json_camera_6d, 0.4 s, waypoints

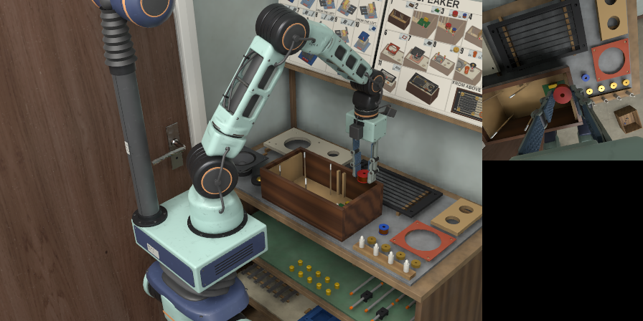R 346 32 1708, 7 85 51, 66 34 -67, 39. Base. Camera 1090, -7 -86 -51
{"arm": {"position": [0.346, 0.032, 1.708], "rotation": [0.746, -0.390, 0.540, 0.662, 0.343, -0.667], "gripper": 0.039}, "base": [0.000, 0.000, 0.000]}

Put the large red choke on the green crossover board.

{"arm": {"position": [0.281, 0.052, 1.745], "rotation": [0.752, -0.382, 0.537, 0.655, 0.342, -0.674], "gripper": 0.031}, "base": [0.000, 0.000, 0.000]}
